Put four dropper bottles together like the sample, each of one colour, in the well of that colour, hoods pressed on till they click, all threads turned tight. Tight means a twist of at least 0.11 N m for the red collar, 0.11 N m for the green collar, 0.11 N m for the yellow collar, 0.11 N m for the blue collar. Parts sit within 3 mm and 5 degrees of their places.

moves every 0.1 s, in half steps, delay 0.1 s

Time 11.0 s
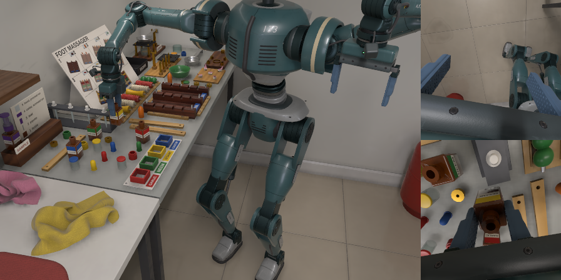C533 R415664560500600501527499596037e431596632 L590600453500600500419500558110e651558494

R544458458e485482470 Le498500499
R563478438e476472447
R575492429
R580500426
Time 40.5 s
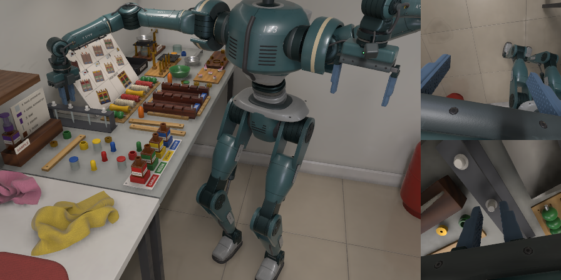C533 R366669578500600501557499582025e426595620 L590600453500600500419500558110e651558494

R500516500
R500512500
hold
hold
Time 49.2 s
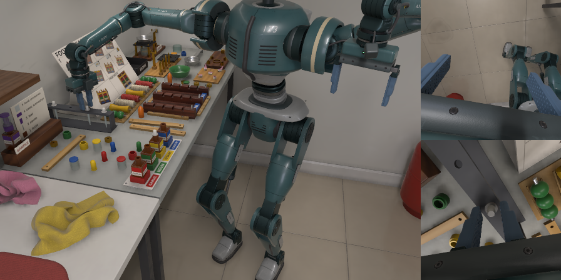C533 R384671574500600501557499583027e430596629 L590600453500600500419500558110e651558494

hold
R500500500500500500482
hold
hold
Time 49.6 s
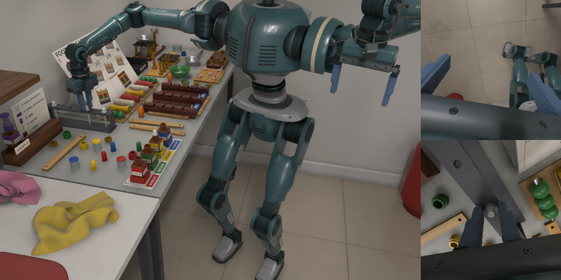C533 R384671574500600501557499582013e430596629 L590600453500600500419500558110e651558494

hold
R500498500
R500488500
R500474500
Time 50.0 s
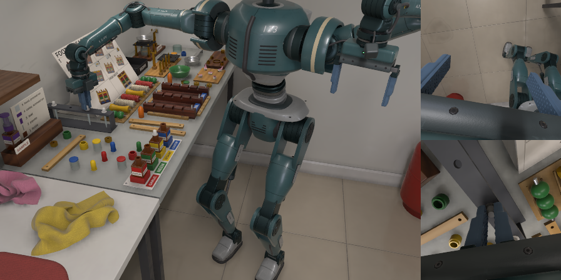C533 R384670574500600501556499583011e430596629 L590600453500600500419500558110e651558494

R500450500
R500428500
R500416500
R503416497
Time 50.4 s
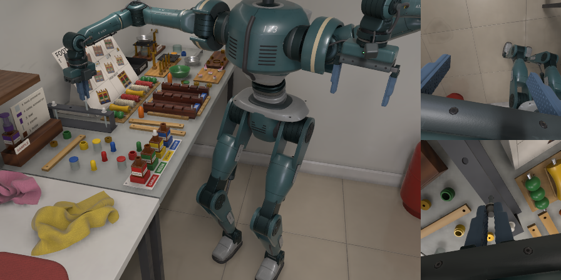C533 R384656574500600501557500582011e431595632 L590600453500600500419500558110e651558494

R514432486
R529454470
R548476449
R564490433e492486478
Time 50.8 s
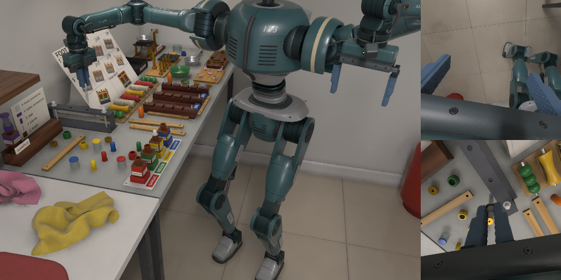C533 R390645567500600501557500582011e430594630 L590600453500600500419500558110e651558494

R572500427e488482470
R573502422
R574502424
R574502424
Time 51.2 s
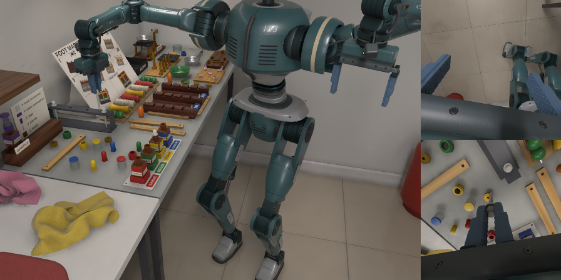C533 R406645551499600501557500582011e427590623 L590600453500600500419500558110e651558494

R573504425
R573502425
R573502422e485480432
R573502422e489476424
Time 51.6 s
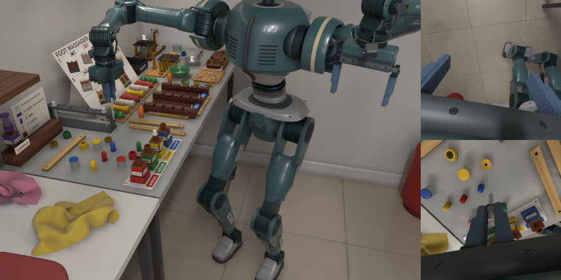C533 R422646535499600501557499582011e423587609 L590600453500600500419500558110e651558494

R574502424e493478420
R573502425e497482418
R573502425
R572502427
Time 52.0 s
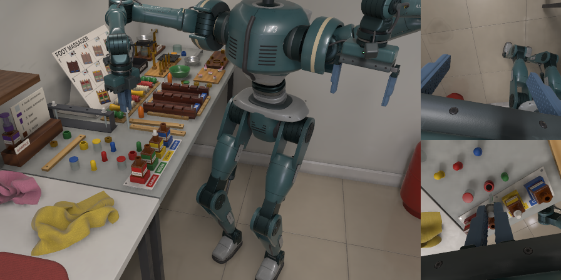C533 R438646519499600501557499582011e423583591 L590600453500600500419500558110e651558494

R566502430
R559504439
R540508460
R519512479
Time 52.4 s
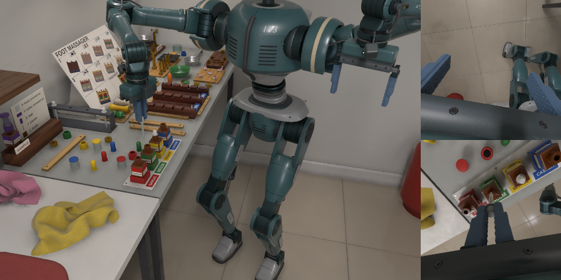C533 R450647506499600501557499582011e425582576 L590600453500600500419500558110e651558494

R506510492
hold
hold
hold
R500504500
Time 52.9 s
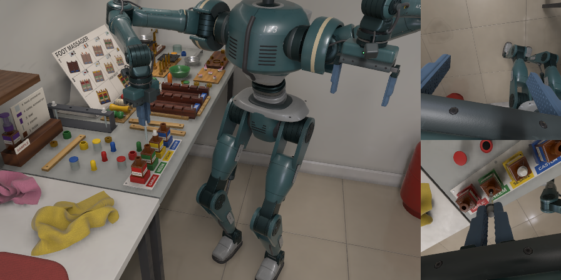C533 R451649505499600501557500582011e426583574 L590600453500600500419500558110e651558494

R498512499
R500530500
R500544500e499512494
R500552500
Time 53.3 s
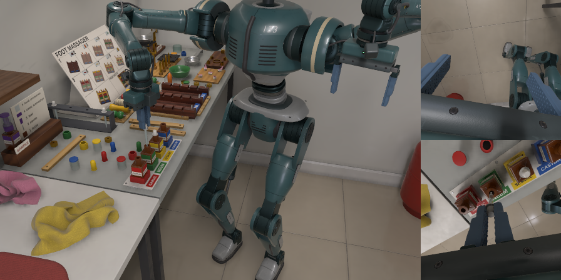C533 R451655505499600501557500582011e425585574 L590600453500600500419500558110e651558494

R498550499
R500552500
R500548500
R500534503
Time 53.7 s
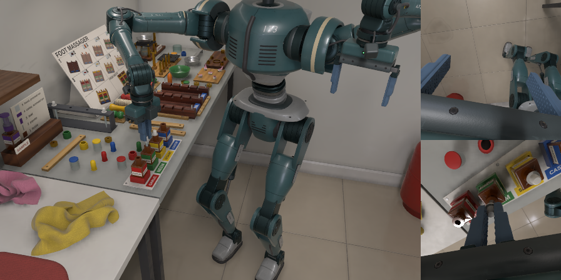C533 R451665505499600501557500582011e425589572 L590600453500600500419500558110e651558494

R500516500
R500506500
hold
hold
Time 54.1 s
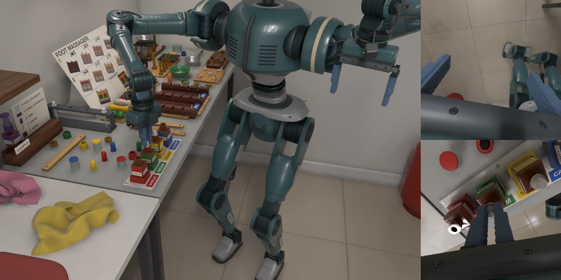C533 R451668505499600501557500582011e425591572 L590600453500600500419500558110e651558494

R500500500500500500513
hold
hold
hold
R500492500
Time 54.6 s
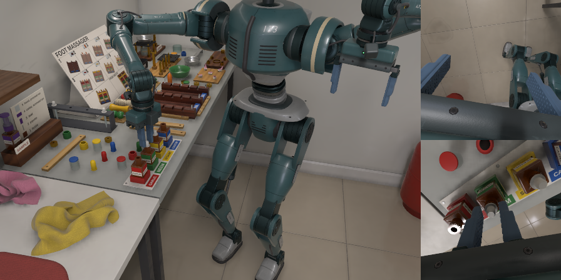C533 R451668505499600501557500582024e425591572 L590600453500600500419500558110e651558494

R500480500
R488468508500502500500
R468464523502504501500
R446470542502508501503
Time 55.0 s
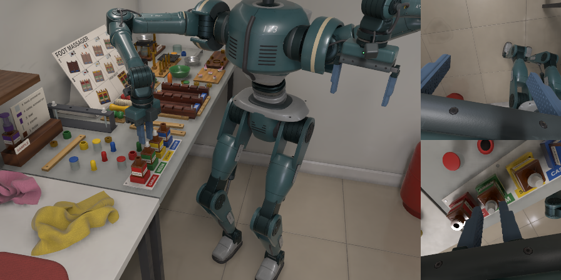C533 R449663506499600501557500582024e424588576 L590600453500600500419500558110e651558494

R425482558503512503500e488490570
R412494568503512503500e490496577
R409500568502512504500e494502575
R409500568503514505500e498506570
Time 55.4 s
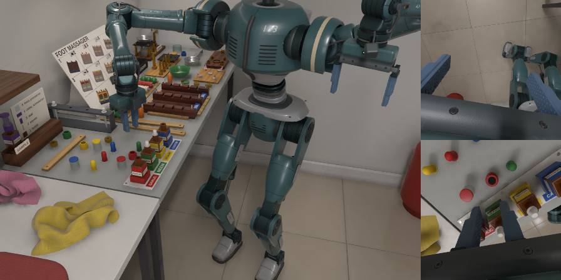C533 R432660519498600503564499577027e422587592 L590600453500600500419500558110e651558494

R409500568505514504500e501506570
R411500570503512503500e504504562
R411500570503512503500e505510555
R411498570505514504500e507510552
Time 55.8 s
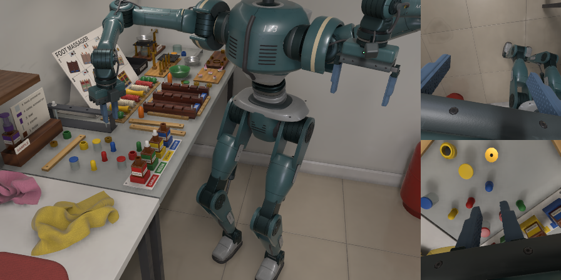C533 R413660534496600505571500570027e423589605 L590600453500600500419500558110e651558494

R410500571505514504500e507504542
R409500568505512504500
R409498568503512505500
R411500570503514505500
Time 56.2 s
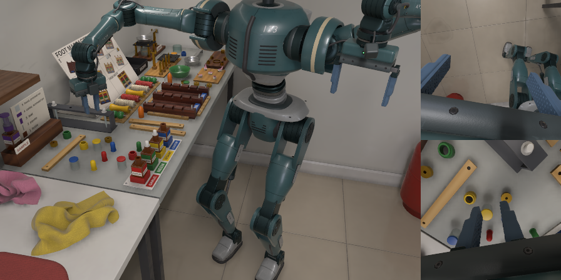C533 R393659549494599508578499563027e424590613 L590600453500600500419500558110e651558494

R411500570503514503500
R412500568503512503500
R412500568505512504500
R411500570505512504500
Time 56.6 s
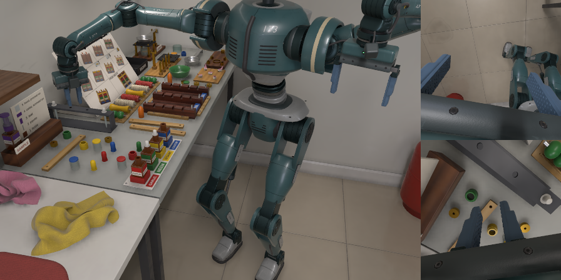C533 R374659564493599511583500555027e424592614 L590600453500600500419500558110e651558494

R409498568505512504500
R415504565505512504500e491498457
R422512558505512504500e487508443
R439518544503510503500
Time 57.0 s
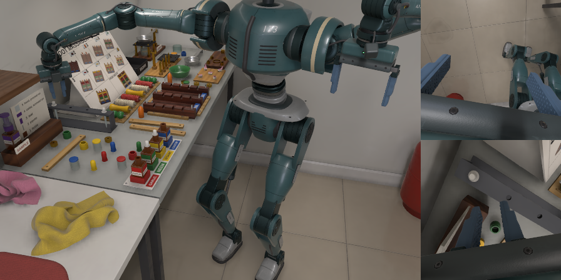C533 R355660578493599515588499547027e422593606 L590600453500600500419500558110e651558494

R468526523502506501500
R487520507
R494510501
R498502499
